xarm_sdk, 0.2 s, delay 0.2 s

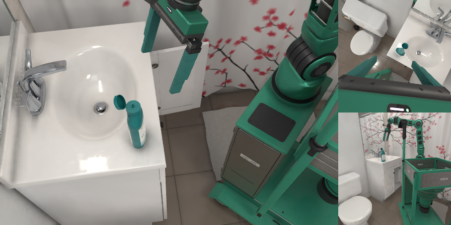R 496 438 1229, 10 31 -95, 91 -41 -4, 128. Camera 192 806 1821, 31 -41 -86, -80 -60 0
arm.set_servo_cartesian([495.6, 438.0, 1228.8, -177.8, -18.9, 65.1])
arm.set_gripper_position(850)

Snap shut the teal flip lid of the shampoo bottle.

arm.set_servo_cartesian([543.3, 476.4, 1169.2, -179.5, -23.7, 42.5])
